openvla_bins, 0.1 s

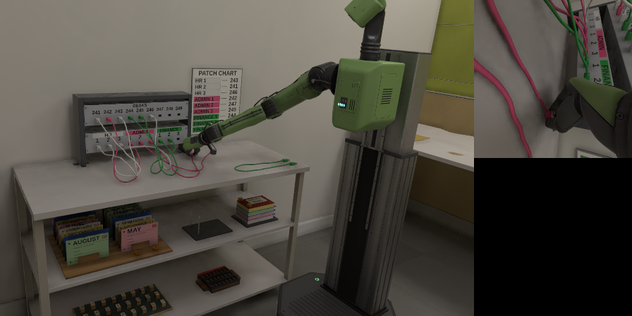R -226 -21 1988, -11 42 90, -99 -4 -11, 3, tips 14 31 125, 17 55 127, 7 43 71, -10 40 63. Base. Camera 1352, 7 -95 -30

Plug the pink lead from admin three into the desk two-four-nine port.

128 128 128 128 128 128 0 128 128 128 128 128 128 128 128 127 128 128 128 128 128 128
